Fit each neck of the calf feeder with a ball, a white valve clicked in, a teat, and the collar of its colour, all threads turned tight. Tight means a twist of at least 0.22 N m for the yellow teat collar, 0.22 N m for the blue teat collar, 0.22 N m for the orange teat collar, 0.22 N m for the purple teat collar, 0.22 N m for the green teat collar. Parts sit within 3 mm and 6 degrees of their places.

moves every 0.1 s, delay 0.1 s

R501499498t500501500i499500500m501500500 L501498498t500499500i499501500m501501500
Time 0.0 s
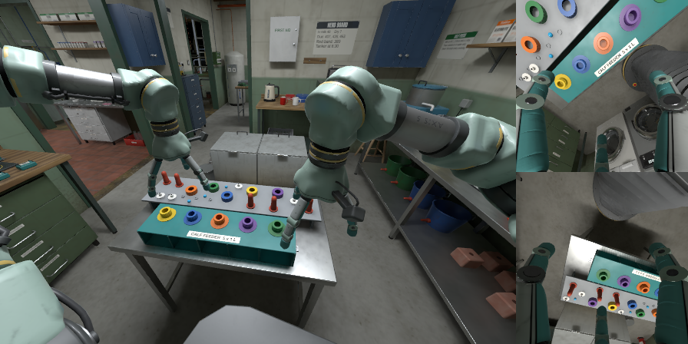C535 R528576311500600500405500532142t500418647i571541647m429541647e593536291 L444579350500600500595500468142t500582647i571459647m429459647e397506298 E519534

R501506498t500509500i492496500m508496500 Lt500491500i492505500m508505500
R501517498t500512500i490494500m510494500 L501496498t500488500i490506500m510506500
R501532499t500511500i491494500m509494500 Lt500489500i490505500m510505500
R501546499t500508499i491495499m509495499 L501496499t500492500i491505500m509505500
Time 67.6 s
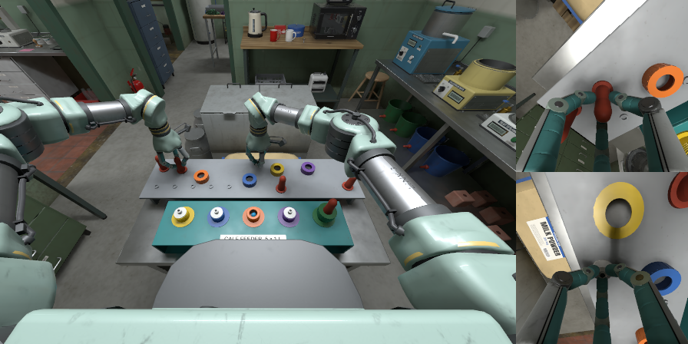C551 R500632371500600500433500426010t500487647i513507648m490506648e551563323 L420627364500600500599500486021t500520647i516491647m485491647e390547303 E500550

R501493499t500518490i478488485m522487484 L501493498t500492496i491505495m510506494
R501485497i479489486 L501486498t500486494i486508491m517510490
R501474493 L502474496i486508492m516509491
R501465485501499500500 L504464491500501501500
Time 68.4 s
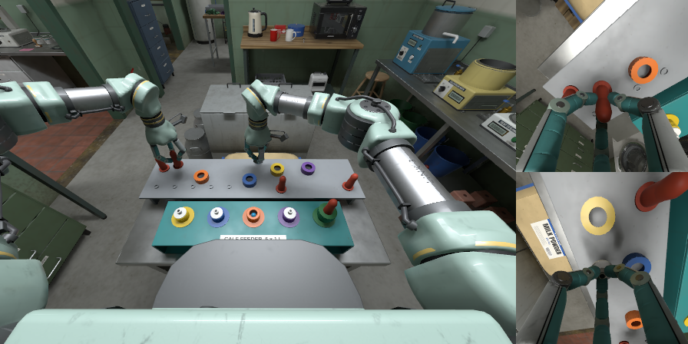C551 R499620363500600501432500427007t500488646i511506646m491505646e559555324 L422614357500600500599500487016t500518646i514492645m488492646e386538298 E500550

R497490429 L522487436500502500500t500487495i485508492m515511491
R496495428499498500500 L522493434t500486493i483509490m517512489
R496498427 L523496434t500484492i482510488m519513487
R497499428 L522498434499501500500i483511489
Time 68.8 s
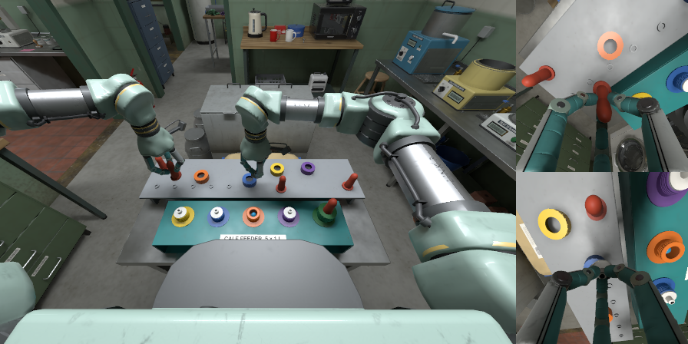C551 R498615343500600501433500425007t500488646i511506646m491505646e566553323 L428608340500600500599500486015t500518646i513492645m488493646e379535290 E500550

R497499434499499500500 L520498440499502500500
R498499443500498500500 L518498447
R498499457e494509501 L514499460
R499499470e494509500 L510499472500501499500e499499498
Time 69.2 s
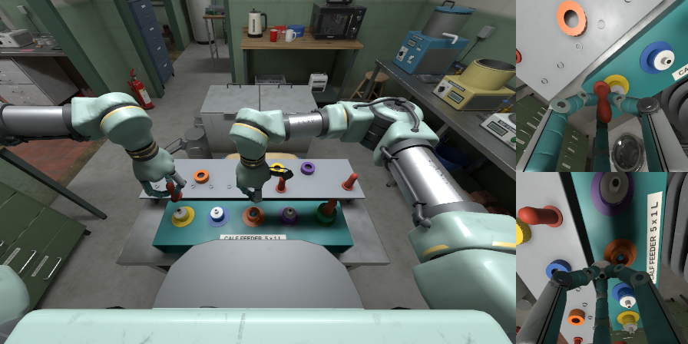C551 R497615320500600500434500425007t500488646i511506646m491505646e566555324 L435608319499600500599501484014t500517646i512493645m488493646e375535286 E500550

R500499483499499500500 L506499484
R500498492
L502499497499501500500
hold
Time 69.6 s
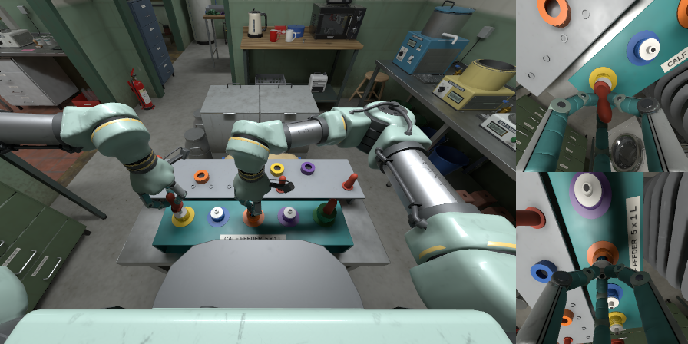C551 R496615310500600500436500423007t500488646i511506646m491505646e565557324 L439608310500600501599500483013t500517646i512493645m488493646e374535285 E500550

hold
hold
R500506499 L500504498
R500513499 L500509497
